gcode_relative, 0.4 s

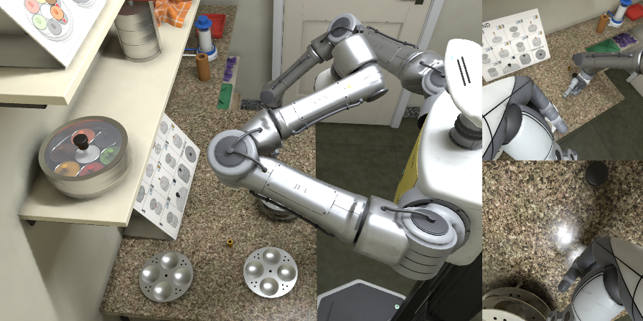R 555 -280 952, -50 77 -39, 25 -30 -92, 16, tips 15 28 134, 17 73 135, 7 47 80, -11 43 71. L 342 -195 1387, -37 -51 -78, -88 -7 47, 13, tips 15 -30 134, 16 -71 136, 7 -47 80, -11 -44 71. Base. Camera 221 687 2141, 28 -57 -77, -92 -40 -4

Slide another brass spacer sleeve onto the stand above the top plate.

T1 G91 G1 X64.3 Y-31.7 Z-9.7 A-7.6 B-12.4 C3.4 S16.4
T2 G91 G1 X-0.6 Y-0.1 Z-2.4 A0.0 B0.0 C0.0 S13.2
